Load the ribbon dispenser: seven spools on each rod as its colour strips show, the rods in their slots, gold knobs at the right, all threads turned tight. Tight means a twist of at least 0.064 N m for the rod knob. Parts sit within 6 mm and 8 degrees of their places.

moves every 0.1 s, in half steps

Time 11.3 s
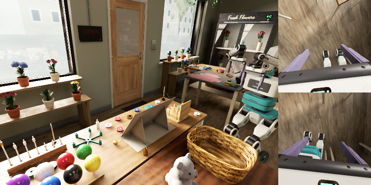C522 R757600634500600500458500591128e776559702 L745608555500600500458500591128e815567550

hold
R500496500 L500498500
R500488500e500490500 L500490500e500490500
R500478500e500476500 L500478500e500476500
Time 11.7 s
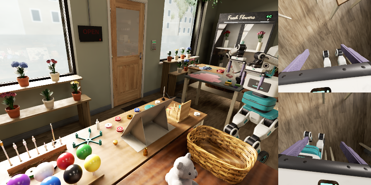C522 R756598634500600500458500591128e776558702 L745606555500600500458500591128e815566550

R500470500e499466502 L500468500e501466498
R500462500e500460500 L500460500e500462500
R500452500e501458498 L500452500e497460505
R500448500e500458496 L500450500e496460507
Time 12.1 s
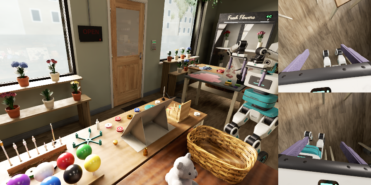C522 R756588634500600500458500591128e776549702 L745597555500600500458500591128e815558551

R500454500e501460498 L500456500e496462502
R500460500e500460500 L500460500e498462499
R500460500e500460500 L500460500e500460500
R500462500e499460502 L500462500e501460498
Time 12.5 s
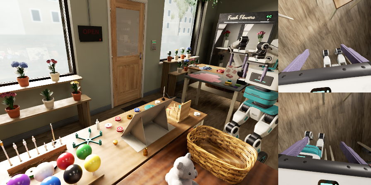C522 R757579634500600500458500591128e776540701 L745587555500600500458500591128e814550551

R500462500e500460500 L500460500e500460500
R500462500e500460500 L500462500e500460500
R500460500e500460500 L500460500e500460500
R500462500e500460500 L500460500e501460498
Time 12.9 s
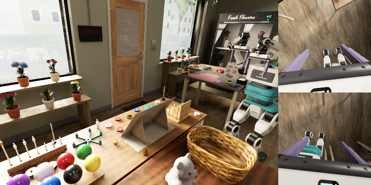C522 R757570634500600500458500591128e776532701 L745579555500600500458500591128e814541551

R500460500e500460500 L500460500e500460500
R500460500e500460500 L500460500e500460500
R500460500e500460500 L500460500e500460500
R500460500e500460500 L500460500e500460500
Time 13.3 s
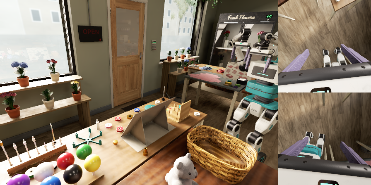C522 R757561634500600500458500591128e776523701 L745570555500600500458500591128e814532551

R500460500e500460500 L500460500e500460500
R500460500e500460500 L500462500e500460500
R500462500e500460500 L500462500e500460500
R500462500e500460500 L500462500e501460498
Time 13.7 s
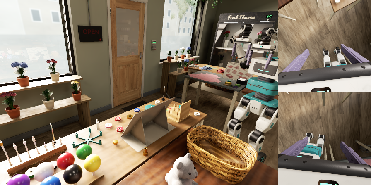C522 R757553634500600500458500591128e776514701 L745561555500600500458500591128e814523551

R500466500e499460502 L500464500e502460497
R500472500e498462503 L500472500e504458493
R500482500e498474503 L500482500e505470496
Re499490502 Le501488498
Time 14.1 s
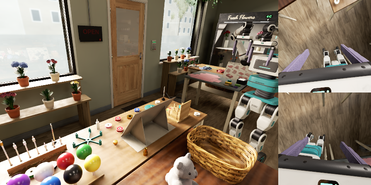C522 R757548634500600500458500591128e776506702 L745556555500600500458500591128e815515550

hold
hold
hold
hold
R500498500 B501500498
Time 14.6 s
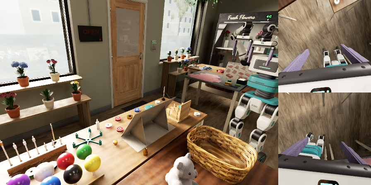C522 R757548634500600500458500591128e776506702 L745556555500600500458500591128e815515550

B505500492
B511500483
B518500473
B523499464
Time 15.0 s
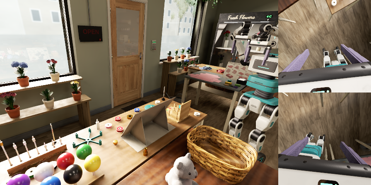C522 R753547637500600500462500593128e776506704 L738556558500600500462500593128e807515550

L496500500 B528499457
R499500502 L496500503 B533498450
R499500502 B537498442
B541498436
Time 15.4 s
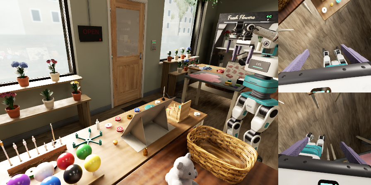C522 R742547647500600500477500597128e774506709 L714556571500600500477500597128e782515553

B544497431
L499500502 B547497427
B549496423
R500500502 B550496421
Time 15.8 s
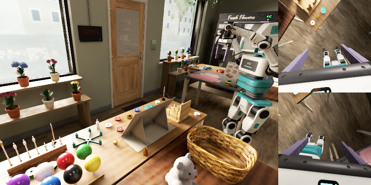C522 R728548664500600500499500600128e774506718 L684556596500600500499500600128e746515564

B551496420
B551496420
B551496421
B549497423
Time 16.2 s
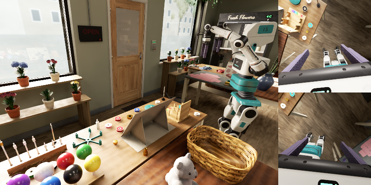C522 R718548686500600500523500597128e776507727 L659556631500600500523500597128e711515584

B547497425
L502498500 B545497429
B542497434
B538498440
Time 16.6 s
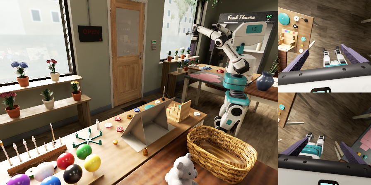C522 R714548707500600500544500590128e779507734 L645556666500600500544500590128e685515609

B534499447
L501498497 B530499454
B525499462
B519499470
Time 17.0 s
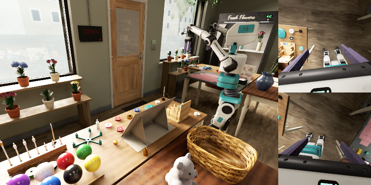C522 R714548721500600500557500582128e782507739 L639556691500600500557500582128e671515628

B513500479
R501498497 B507500488
L500500496 B503500496
B505500500
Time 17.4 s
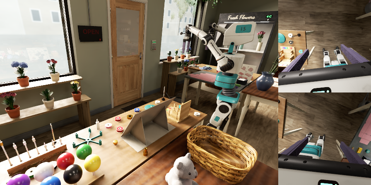C522 R714547725500600500560500580128e783506740 L638556698500600500560500580128e668515634

B512500501
B520500500
R495502503 B527500499
B534500499
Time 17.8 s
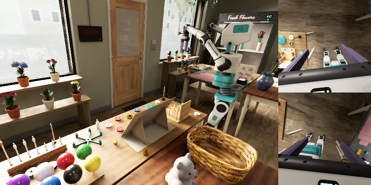C522 R708547730500600500560500580128e777506744 L632556702500600500560500580128e661515638

B540500500
L498500501 B546500500
B551500500
B556500500
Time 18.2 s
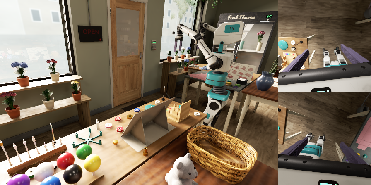C522 R692547741500600500560500580128e761506756 L616556714500600500560500580128e646515650

B560500500
B563500499
B566500499
B568500500
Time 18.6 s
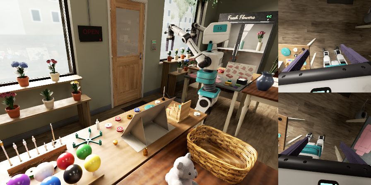C522 R670547758500600500560500580128e739506773 L594556731500600500560500580128e623515667

B570500500
B571500500
B571500499
B571500499
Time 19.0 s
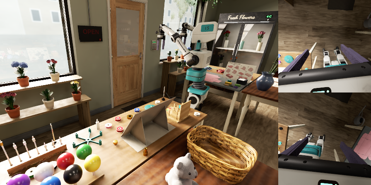C522 R645547777500600500560500580128e714506792 L569556750500600500560500580128e599515686

B569500500
B567500500
B564500500
B561500500
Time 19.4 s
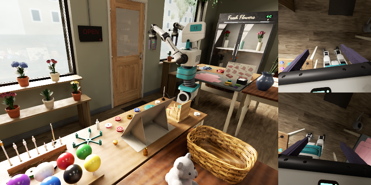C522 R621547795500600500560500580128e690506810 L546556768500600500560500580128e575515704

B557500500
B552500499
B546500499
B540500500
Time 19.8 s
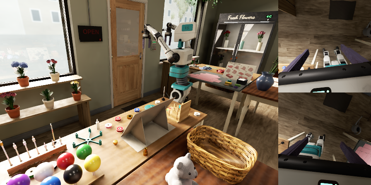C522 R603548809500600500560500580128e672506824 L527556782500600500560500580128e556515718

B535500500
B529500500
B521500500
B514500500
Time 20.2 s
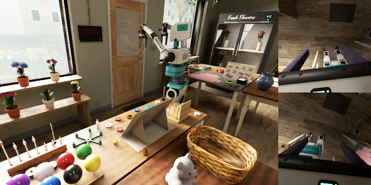C522 R592548817500600500560500580128e662506831 L516556790500600500560500580128e546515726

B507500500
B503500501
B504500505
B510500511
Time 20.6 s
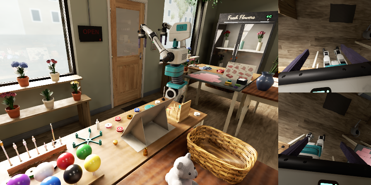C522 R591547818500600500560500580128e659506833 L515556791500600500560500580128e544515727

B515500517
B520500522
L497502499 B525501527
B529501532
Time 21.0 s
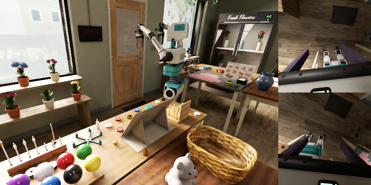C522 R579547820500600500555500584128e646506839 L505556788500600500555500584128e538515726

B533501537
B537501542
B541502547
R497500499 L499500498 B545502551
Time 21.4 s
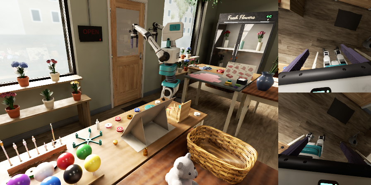C522 R555547822500600500544500590128e619506849 L486556780500600500544500590128e526515723

B549503555
B553503559
B556503563
R498502498 B559503567
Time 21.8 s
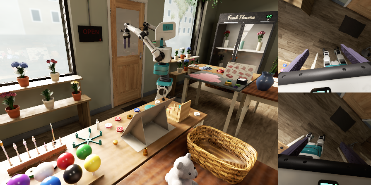C522 R525547819500600500529500596128e579506857 L464556767500600500529500596128e511515716

B561504570
B564505573
B567505575
L498502496 B569505577
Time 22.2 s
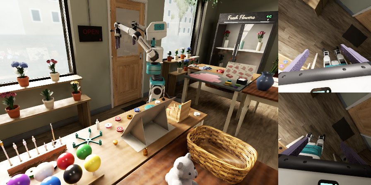C522 R481548806500600500505500600128e529506856 L434556740500600500505500600128e494515704

B570505579
L500500498 B571505581
B572505582
B573506583
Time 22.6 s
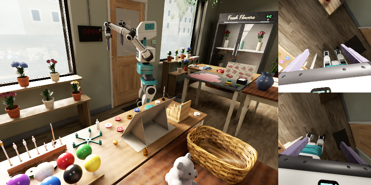C522 R441548782500600500480500598128e475506843 L411556707500600500480500598128e478515686

B574506584
B574506584
B573506583
B573506583
